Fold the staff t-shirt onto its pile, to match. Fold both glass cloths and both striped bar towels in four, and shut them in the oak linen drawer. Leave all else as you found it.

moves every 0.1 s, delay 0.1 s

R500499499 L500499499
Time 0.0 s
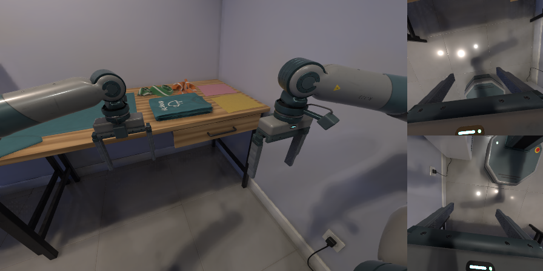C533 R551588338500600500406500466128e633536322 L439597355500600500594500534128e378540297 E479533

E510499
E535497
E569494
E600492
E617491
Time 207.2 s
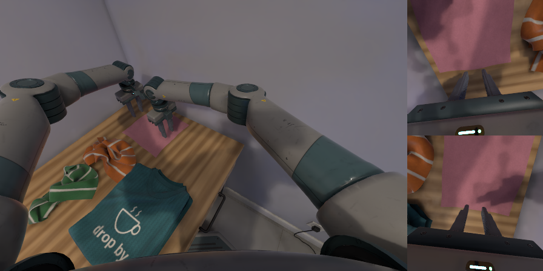C552 R456659378499600500559500580039e531577338 L409659415489599509440500420041e395566330 E497552

R503506500 L504505498
R504508500 L505508498
R504511500 L505510497
R504512500500501500500 L504511497
R503513500 L503511498
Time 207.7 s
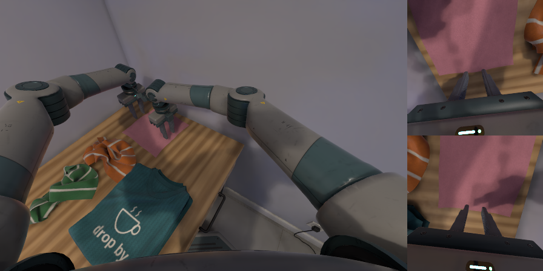C552 R457663379500600500560500580039e531579337 L410663415489599509440500420041e396569330 E497552

R502513499 L502512498e512509505
R501513499 L501512498
R501512499 L501511499
R501509499 L501508499
R501506499 L501506498
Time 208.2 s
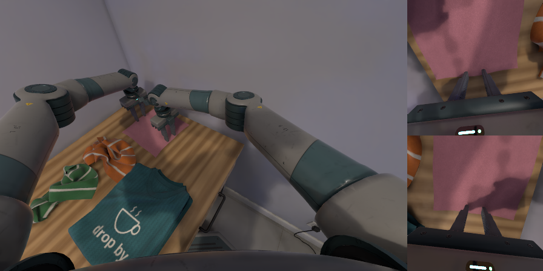C552 R457669379500600500561500579039e529582336 L410668415489599508440500420041e399571331 E497552

hold
L500501498500499500497
L500501499500499500496
L501501499
L501501499500500500503
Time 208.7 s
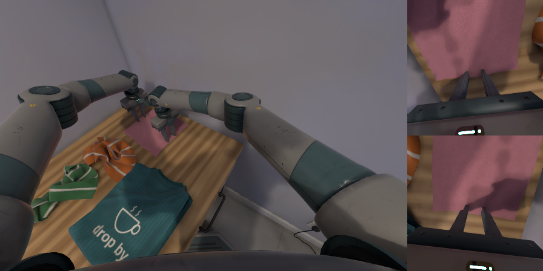C552 R457669379500600500561500579039e529583336 L410669415489599508440500420037e399572331 E497552

hold
hold
R501502499500500500496 L501501499500500501495
hold
R501502499500500500497
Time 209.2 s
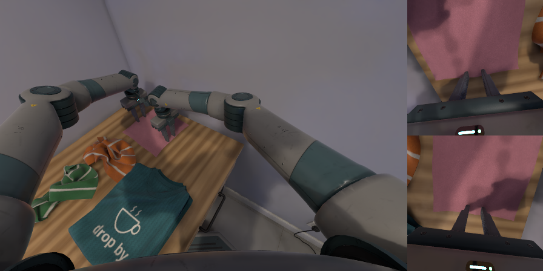C552 R457669380500600500561500579035e528582336 L410669415489599508440500420035e400572331 E497552

L501501499500500500497
hold
hold
hold
R502502499500500500497 L501501498500500500497
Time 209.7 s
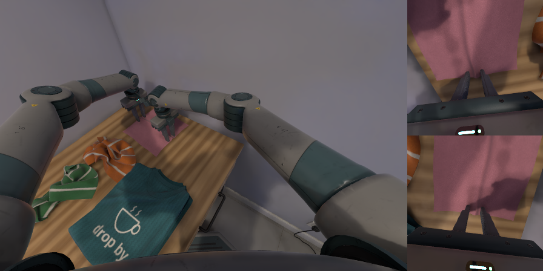C552 R457669380500600500561500579032e528582336 L410669415489599508440500420032e400572332 E497552

hold
hold
hold
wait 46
R502501499501500500494 L501501498500500500494
hold
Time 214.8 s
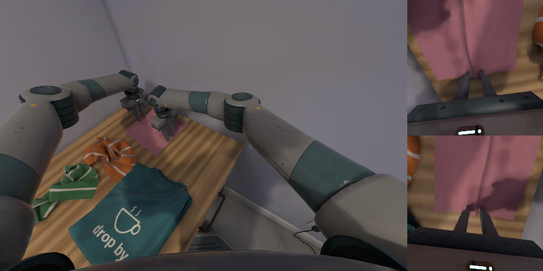C552 R457669379500600500561500580027e528582336 L410669415489599508440500420023e400572331 E497552

hold
hold
R502501499500500500494 L501501498500500501494
hold
hold
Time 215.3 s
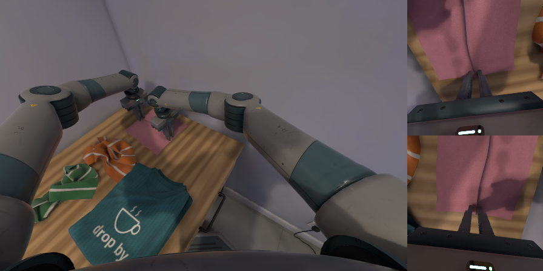C552 R457669379500600501561500580017e529582336 L410669415489599508440500420017e400572331 E497552

hold
R501501499500500500495 L501501499500500500495
hold
R502501499500500500497 L501500498500500500497
hold
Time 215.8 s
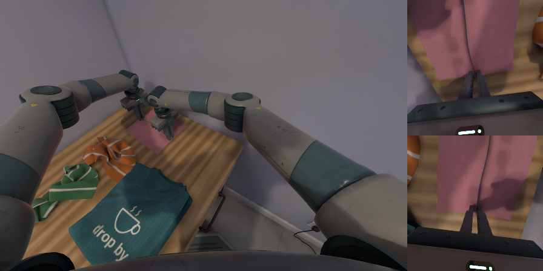C552 R457669379500600501560500580008e529582336 L410669415489599508440500420008e400572331 E497552

R502501499500500500497 L500500498500500500497
hold
hold
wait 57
R502497499 L501496499
R501493499 L501492499
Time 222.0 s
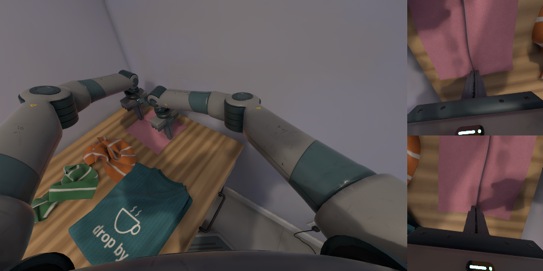C552 R457669379500600501560500580003e529582336 L410669415489599508440500420003e399572331 E497552

R501485499 L501484499
R501478499 L501477498
R502472498 L500472498
R501470498 L501470498
R501470498 L501469499
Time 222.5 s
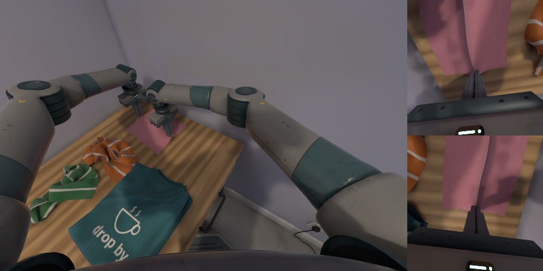C552 R457660379500600501560499580003e531577338 L410660415489599508440500420003e396567330 E497552

R501470499 L501470498e497484500
R502471498 L501470497e497481500
R502470496 L501470496e497483500
R502470493 L502469494
R501470492 L501470492500500500500
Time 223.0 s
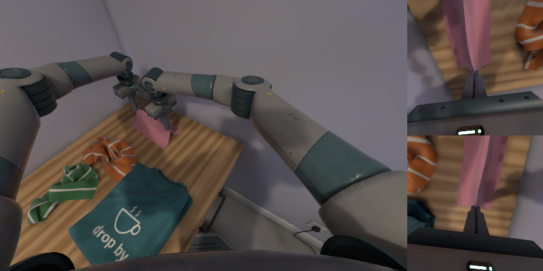C552 R457647378500600501560500580003e534570340 L410647414489599508440500420003e392558329 E497552

R501471491 L501470491
R501472490 L501471490
R502472489 L501472489
R503475489 L502475489
R502480491 L502479491
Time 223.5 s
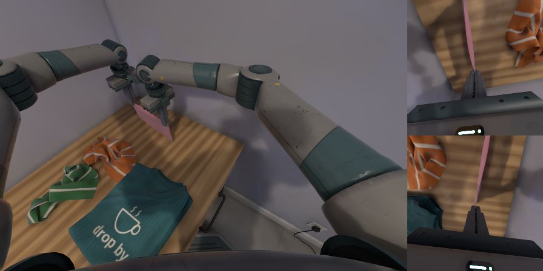C552 R457635374500600501561499580003e537564342 L410635410489599509440500420003e386551326 E497552

R502485493 L501485493
R501492495 L501491495
L501496497
hold
hold
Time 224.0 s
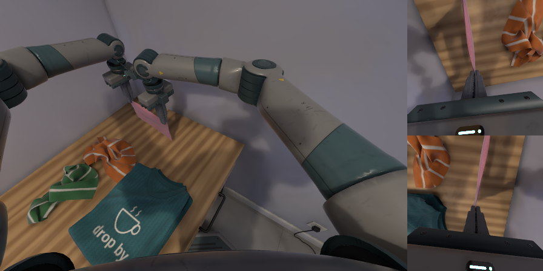C552 R457632373500600501560500580003e538562343 L411631409489599508440500420003e384549325 E497552

hold
hold
R503499499
R504499499
hold
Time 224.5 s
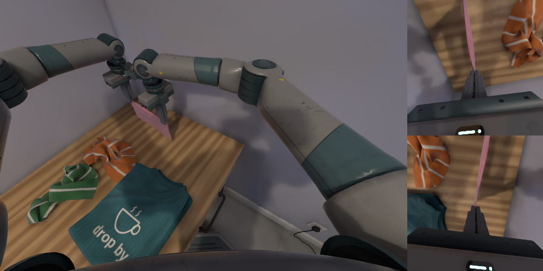C552 R458632373500600501560500580003e538562343 L411631409489599508440500420003e384549326 E497552

hold
hold
hold
hold
hold
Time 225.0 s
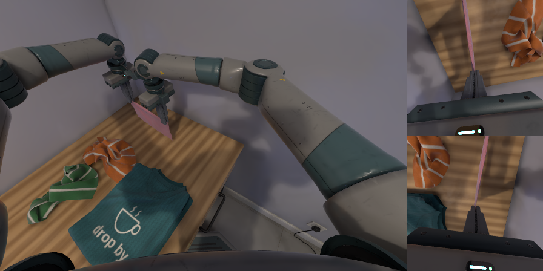C552 R458632373500600501560500580003e538562343 L411631409489599508440500420003e384549326 E497552

hold
hold
R502496496 L501496495e501497500
R503494492500499500500 L500494491500499501500
R504490487500498500500 L500489483500497501500
R505487483500496500500 L499486477500496500500
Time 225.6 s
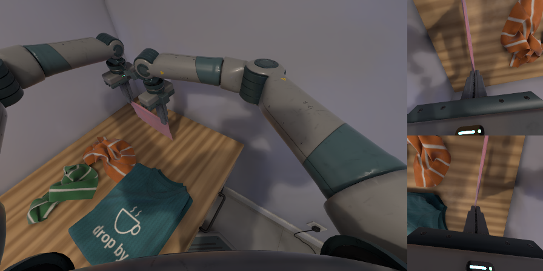C552 R458631371500600501560500580003e540561343 L410630406489599508441500419003e382547324 E497552

R505484480500495500500 L499483472500495500500
R505483478500495500500 L499482470500495500500
R505482477499495500500 L499482468500495500500
R506482477499495499500 L499482468500495500500e483488486
R505482477499495499500 L499482468500495500500
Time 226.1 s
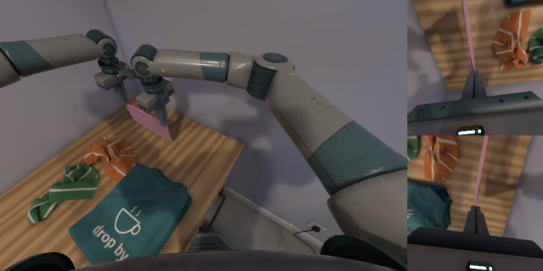C552 R460623362500600501553500585003e544558344 L410623393488599508447500415003e372543317 E497552

R505482477500495499500 L499481468500495500500
R505482477500495500500 L499481468499494500500
R506482477500495500500 L499481468499494500500
R506483479499495500500 L500483469499495500500
R505485480499495500500 L500484471499495500500
